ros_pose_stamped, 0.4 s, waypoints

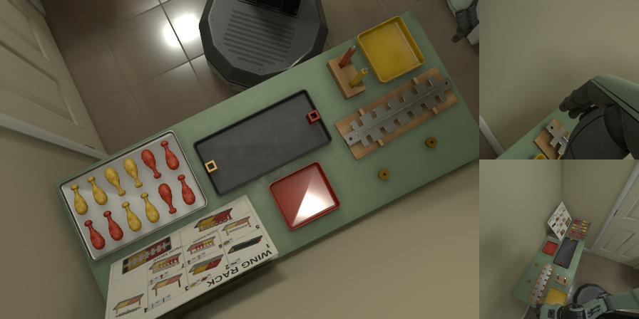R 193 492 1020, 8 8 -99, 43 90 11, 115, tips 19 -13 148, 27 125 149, 5 126 150, -16 126 145. Base. Camera 810 174 2028, -11 -5 -99, -31 95 -1
pose: {position: {x: 0.1931, y: 0.4922, z: 1.0202}, orientation: {x: 0.224, y: 0.973, z: 0.048, w: 0.029}}
gripper: {position: 0.1152}
thumb: {thumb_x: 0.0194, thumb_y: -0.0128, thumb_z: 0.1475}
index: {index_x: 0.0273, index_y: 0.1251, index_z: 0.1491}
middle: {middle_x: 0.0051, middle_y: 0.1257, middle_z: 0.1499}
ring: {ring_x: -0.0162, ring_y: 0.1262, ring_z: 0.1454}
base: {forward: 0.0000, left: 0.0000, turn_left: 0.000}

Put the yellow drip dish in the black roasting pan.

pose: {position: {x: 0.1930, y: 0.4881, z: 0.9836}, orientation: {x: 0.228, y: 0.972, z: 0.052, w: 0.032}}
thumb: {thumb_x: 0.0193, thumb_y: -0.0128, thumb_z: 0.1476}
ring: {ring_x: -0.0163, ring_y: 0.1261, ring_z: 0.1455}
